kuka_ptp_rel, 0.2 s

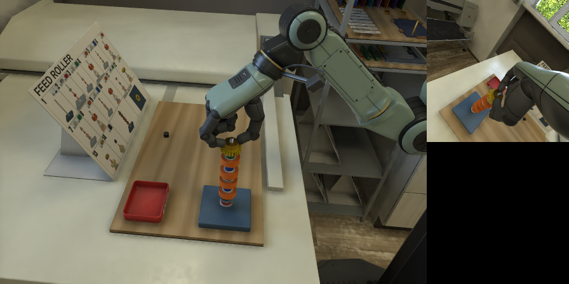R joints 6 10 122 11 -96 -13, 579 0 216, 0 0 -100, 98 19 0, 11, tips 22 34 129, 23 76 131, 8 52 82, -14 49 73. Torso joints 830. Base. Camera 659 532 663, -7 -77 -64, -100 6 3

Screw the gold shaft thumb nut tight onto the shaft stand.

PTP_REL {A1 -5.35, A2 -0.83, A3 1.30, A4 -13.42, A5 -0.14, A6 16.74}
GRIP(0.0)
SET_middle({middle_x 0.0, middle_y -0.2, middle_z -1.4})
SET_ring({ring_x 0.0, ring_y 1.0, ring_z -0.9})
